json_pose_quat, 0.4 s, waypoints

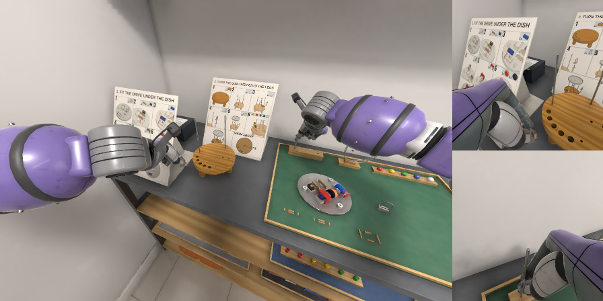R 686 -295 89, 37 20 -91, 41 -91 -4, 0, tips 15 36 125, 17 50 125, 6 44 69, -10 40 61. L 512 129 118, 27 -42 -87, -84 -55 0, 0, tips 15 -38 124, 16 -55 125, 6 -43 74, -10 -40 66. Base. Head 0 39. Camera 186 0 426, 78 0 -63, 0 -100 0
{"right": {"position": [0.686, -0.295, 0.089], "rotation": [0.062, -0.955, -0.201, -0.208], "gripper": 0.000, "thumb": [0.015, 0.036, 0.125], "index": [0.017, 0.050, 0.125], "middle": [0.006, 0.044, 0.069], "ring": [-0.010, 0.040, 0.061]}, "left": {"position": [0.512, 0.129, 0.118], "rotation": [0.122, 0.850, -0.459, 0.227], "gripper": 0.000, "thumb": [0.015, -0.038, 0.124], "index": [0.016, -0.055, 0.125], "middle": [0.006, -0.043, 0.074], "ring": [-0.010, -0.040, 0.066]}, "base": [0.000, 0.000, 0.000], "head": [-0.001, 0.681]}

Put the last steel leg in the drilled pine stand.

{"right": {"position": [0.667, -0.286, 0.125], "rotation": [0.047, -0.955, -0.204, -0.211], "thumb": [0.016, 0.045, 0.123], "index": [0.017, 0.047, 0.124], "ring": [-0.010, 0.041, 0.060]}, "left": {"index": [0.016, -0.056, 0.125], "middle": [0.006, -0.044, 0.074]}, "head": [0.001, 0.681]}
